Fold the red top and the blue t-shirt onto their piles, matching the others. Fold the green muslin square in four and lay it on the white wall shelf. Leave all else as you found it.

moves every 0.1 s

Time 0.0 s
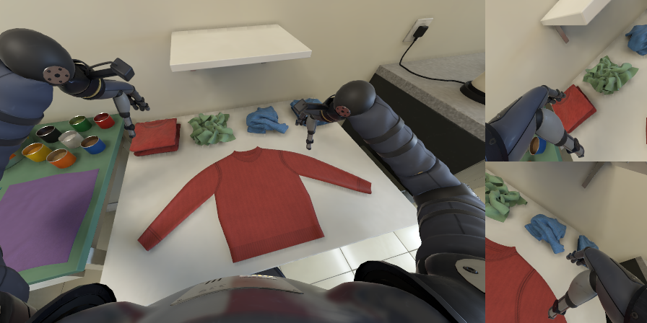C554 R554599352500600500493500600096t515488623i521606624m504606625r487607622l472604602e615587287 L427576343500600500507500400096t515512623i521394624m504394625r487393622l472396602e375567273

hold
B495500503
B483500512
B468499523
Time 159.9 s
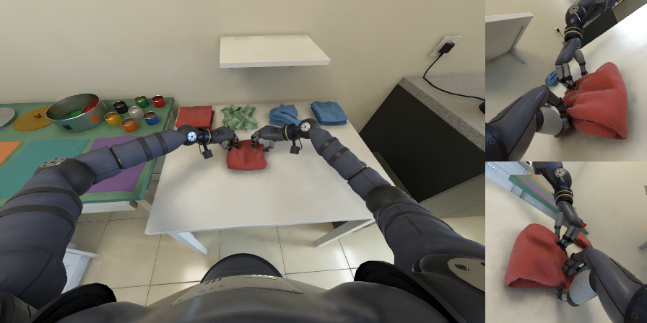C554 R520636370468594512412466532032t515523624i521570626m504570626r487568622l472569609e596603292 L491635369529594518420534450001t516463625i521446626m509448627r487453621l472451609e401580296

R496504501t500504500i500494499m500494499r500495500l500495500
R496504501t500504500i500494500m500494500r500495500l500495500
R496505501t500504500m500495500r500495500l501495500
R496504501t500503500i500496500m500495500r500495500l501495500
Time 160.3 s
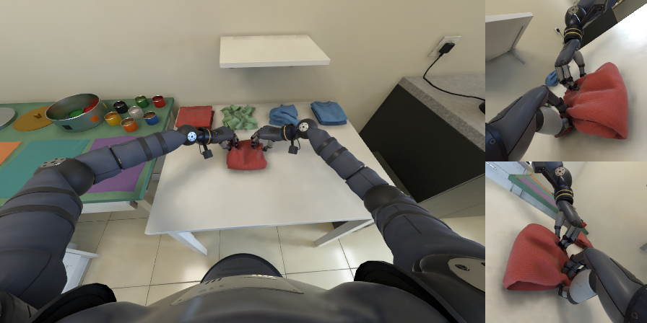C554 R518637371468594512412466532020t515529624i521564626m504563626r487562622l472562609e595603292 L491635369529594518420534450001t516463625i521446626m509448627r487453621l472451609e401580296

R496504501t500503501i500494500m500494500r500495500l500495500
R496504502t500503501i500494500m500495500r500495500l500495500
R496505501t500504500i500494500m500495500r500495500l500495500
R496505501t500505500i500493500m500494500r500495500l500495500
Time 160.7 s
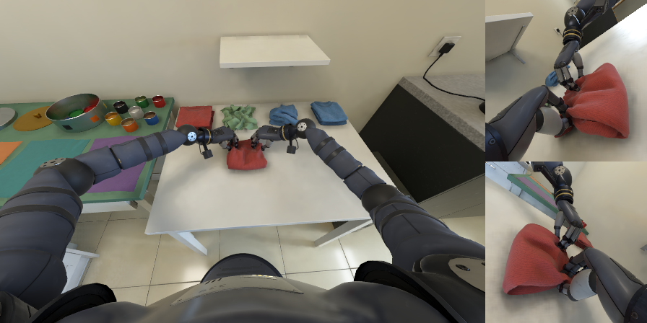C554 R517637371468594512412466532011t515532625i521559626m504557626r487556622l472557609e594603293 L491635369529594519420534450001t516463625i521446626m509448627r487453621l472451609e401580296

R496505501t500505500i500493500m500494500r500495500l500495500
R497505501t500505500i500493499m500494499r500495500l500495500
Rt500506500i500492498m500493499r500495500l500496500
Rt501509497m500496498r500496500
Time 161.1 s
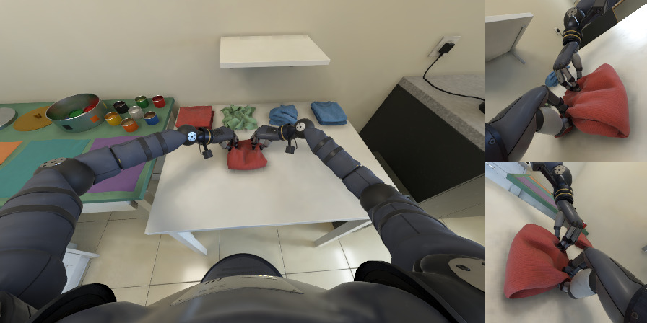C553 R516637372468594512412465532003t515535625i521553626m504553626r487550622l472551609e594604293 L491635370529594519420534450001t516463625i521446626m509448627r487453621l472451609e401580297

Rt503524491i498485494m501493496
Rt505537482i497477490m502488494
Rt505540479i497475488m502487493
hold
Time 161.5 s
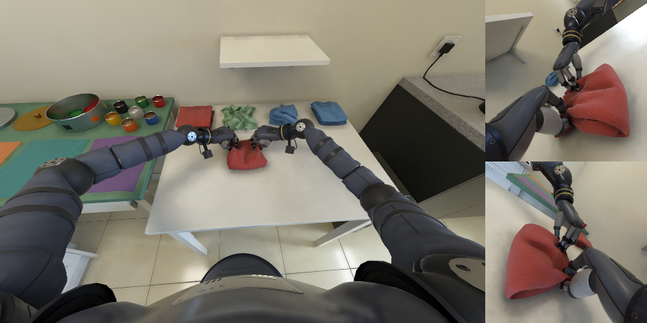C554 R516637372467594512412465532001t515536625i521551626m507552626r487547622l472549609e594604293 L491635369529594518420534450001t516463625i521446626m509448627r487453621l472451609e401580296

hold
hold
R500498499502500499500 L500495501502500500500
R500490499504501500500 L499489501504500501500
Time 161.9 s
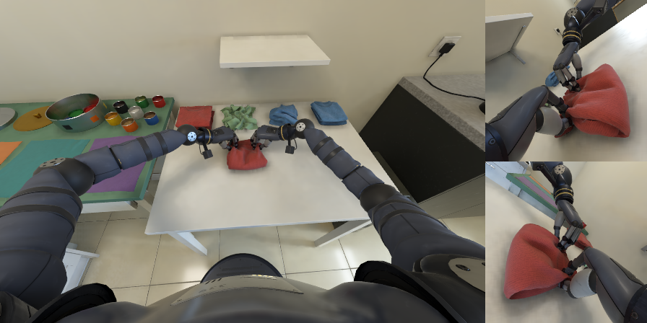C554 R516637372468594513412465532000t515536625i521551626m509552626r487547622l472549609e594604293 L491635369529594519420535450001t516463625i521446626m509448627r487453621l472451609e401580296

R501483499506501501500 L499484500505500501500e493487500
R501479499507501501500 L500481499506500500500e492485500
R502477499507501500500 L500481499507500500500
R502478500506501500500 L499482500507500500500
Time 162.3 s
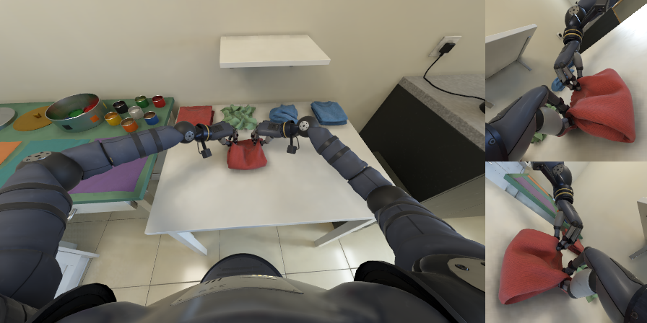C554 R517628371468592522413462530000t515536625i521551626m509552626r487547622l472549609e598602291 L490627370528592528420538454001t516463625i521446626m509448627r487453621l472451609e398575296

R501479501506501501500 L499483500506500500500
R501483500505501501500e508494499 L500485499505500500500
R500490499 L500491499
hold
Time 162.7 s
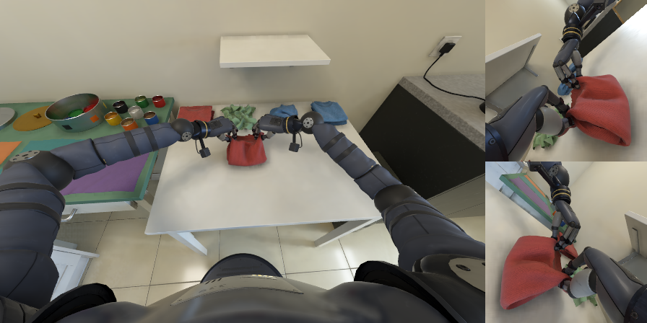C554 R517621372467590529413459529000t515536625i521551626m509552626r487547622l472549609e601600291 L490621370528590534420542457001t516463625i521446626m509448627r487453621l472451609e396573295

hold
hold
L500500500
hold
hold
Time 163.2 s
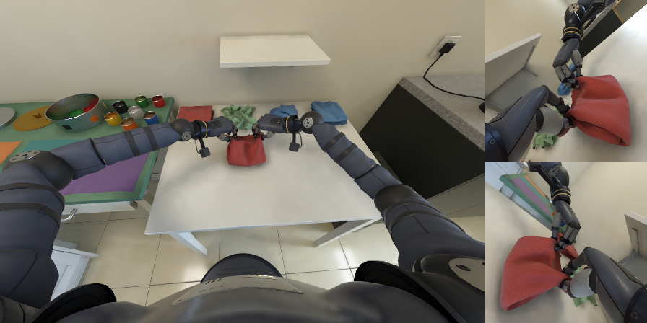C554 R517621372467590529413459529000t515536625i521551626m509552626r487547622l472549609e601600291 L490621370528590534420541457001t516463625i521446626m509448627r487453621l472451609e396573295

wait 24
L500499500
R499495499502500500500 L498495500502500501500
R496490499504500500500 L494490499504500501500
R492483498506500500500 L490483498506500500500
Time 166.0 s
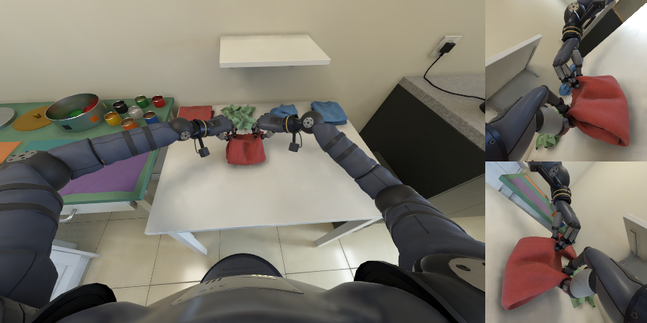C554 R516619372467589532413458528000t515536625i521551626m509552626r487547622l472549609e601600290 L489619370527589536420542458001t516463625i521446626m509448627r487453621l472451609e395572294

R488477497508500501500 L486479497508500500500
R487476497510500501500 L484477497509500501500
R486477498510500501500 L483478497510500501500
R485478498509500501500 L483479497509500500500
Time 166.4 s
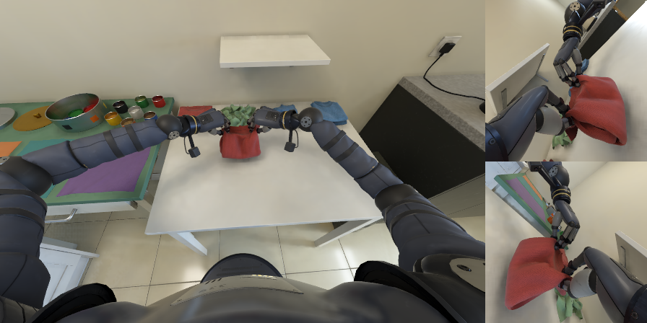C554 R512611371466585542414455523000t515536625i521551626m509552626r487547622l472549609e601600291 L483611369526585546419546462001t517463625i521446626m509448627r487453621l472451609e388571289

R484480497509500501500 L482480497508500500500
R482481496509500501500 L481480497509500501500
R481482495508500500500 L480481495509501501500
R480482494508500500500 L479483494508501501500
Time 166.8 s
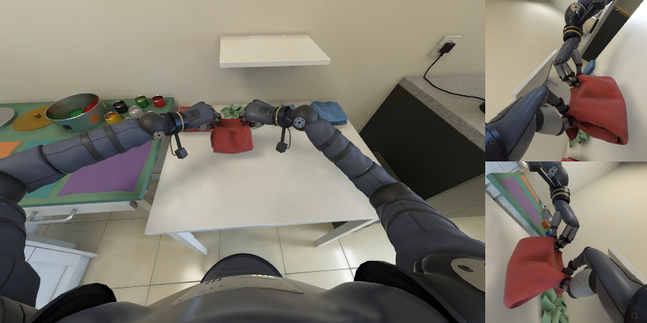C554 R503601370466577553414451516000t515537625i521551626m509552626r487547622l472549609e597600293 L474601368526577558419550470001t517462625i521446626m509447627r487453621l472451609e381568282

R480484494508500501500 L479484494507500500500
R483488495506500501500 L483488495506500500500
R488492497504500500500 L489491497504500500500
R494496498 L495496499502500500500
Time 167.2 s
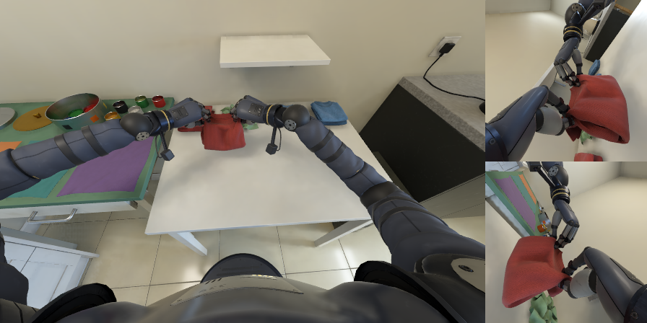C554 R497596369465572560415449512000t515537625i521551626m509552626r487547622l472549609e593602295 L467596366526572565419552474001t517462625i521446626m509447627r487453621l472451609e377565276

hold
L500500499
hold
hold
B506500505
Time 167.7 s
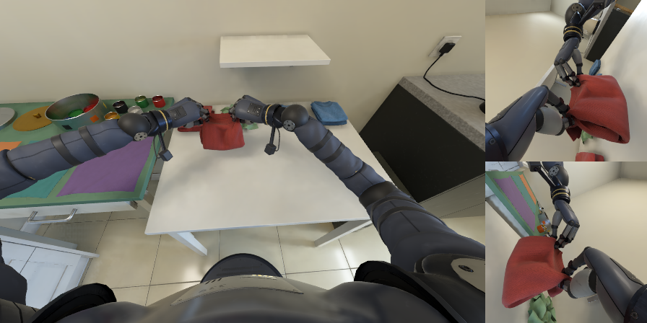C554 R496595368465572560415449511000t515537625i521551626m509552626r487547622l472549609e593602295 L466595366526571565419552475001t517462625i521446626m509447627r487453621l472451609e376565276

B520500518
R500501502 L500501502 B535501536
R498503505 B545503551
L496503504 B547503553
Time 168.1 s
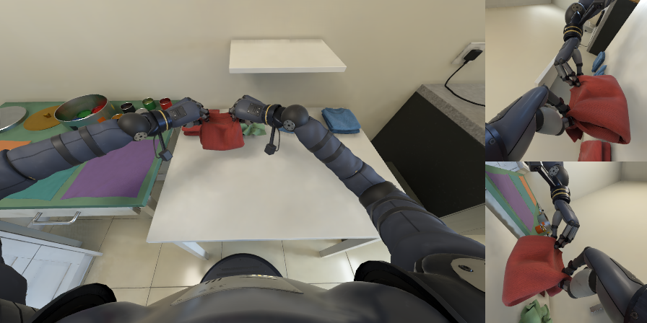C553 R495595368465571561415449511000t516537625i521551626m509552626r487547622l472549609e590602300 L466595366525571565418552475001t517462625i521446626m509447627r487453621l472451609e374565277

B541503545
B527502532
hold
R503497496 L503497496
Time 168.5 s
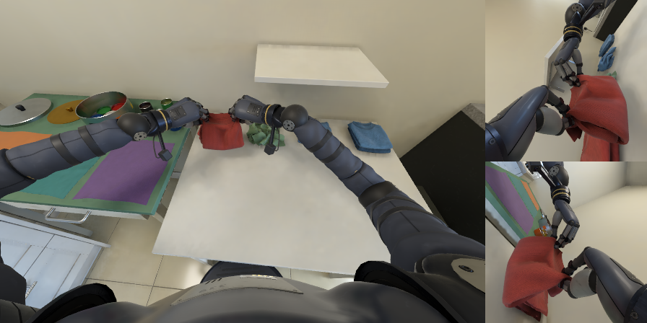C554 R496596368465572560414449511000t516537625i521551626m509552626r487547622l472549609e593602294 L466596366526572565419552475001t517462625i521446626m509447627r487453621l472451609e376564274

hold
hold
L500502502
hold
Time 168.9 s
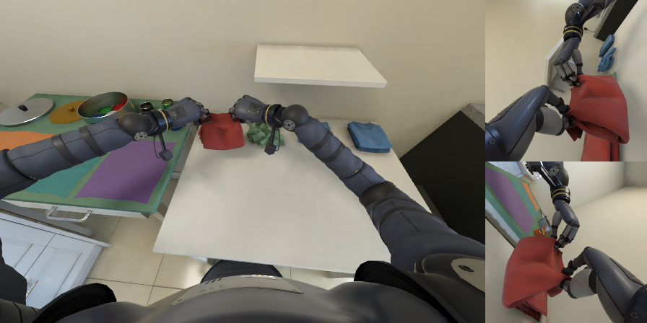C554 R496595368465572560415449511000t516537625i521551626m509552626r487547622l472549609e593602295 L466595366526571565419552475001t517462625i521446626m509447627r487453621l472451609e376564276

hold
hold
hold
hold
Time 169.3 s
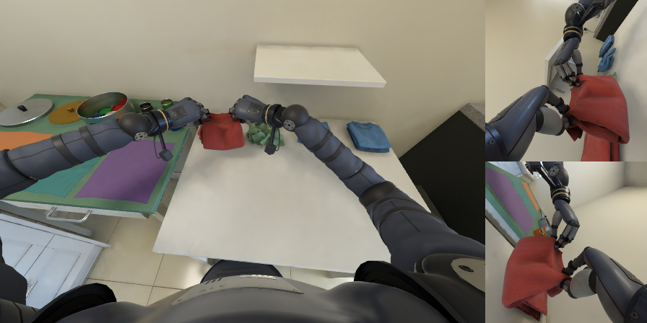C554 R496595368465572560415449511000t516537625i521551626m509552626r487547622l472549609e593602295 L467595366526571565419552475001t517462625i521446626m509447627r487453621l472451609e376565276

B500500500
hold
hold
hold
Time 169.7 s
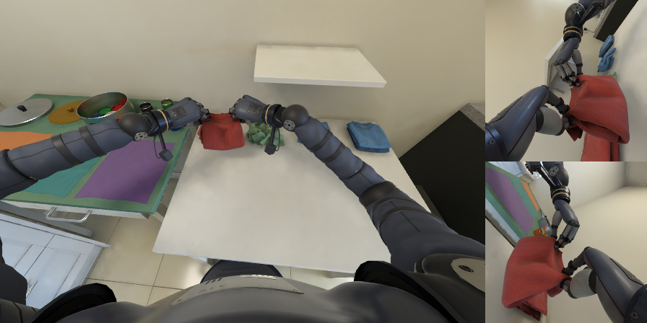C554 R496595368465572560415449511000t516537625i521551626m509552626r487547622l472549609e593602295 L467595366526571565419552475001t517462625i521446626m509447627r487453621l472451609e376565276

hold
hold
hold
hold
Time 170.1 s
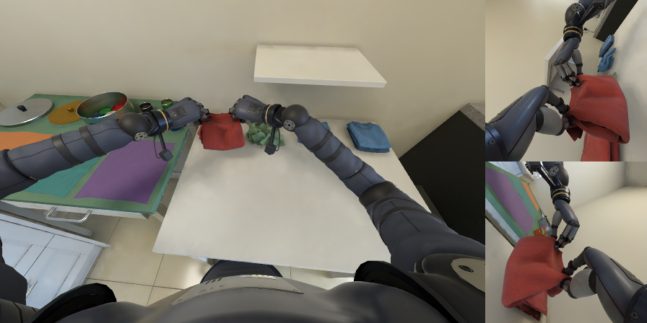C554 R496595368465572560415449511000t516537625i521551626m509552626r487547622l472549609e593602295 L467595366526571565419552475001t517462625i521446626m509447627r487453621l472451609e376565276

hold
hold
hold
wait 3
R497499503 L499500503500501500500
